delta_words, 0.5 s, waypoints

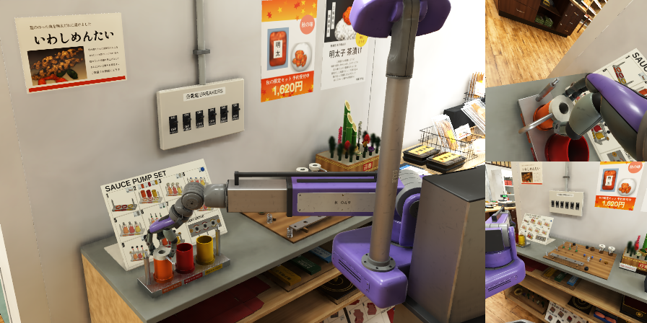R -259 807 1310, 0 100 -1, -96 0 28, 47, tips 15 15 122, 24 77 123, 6 77 123, -8 28 64, -17 31 57. Base. Camera 925, 0 36 93, 100 0 0

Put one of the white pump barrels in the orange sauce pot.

R tipaway 0 open 3t500499500i500501500m500501500r500500499l501500500 B500500500
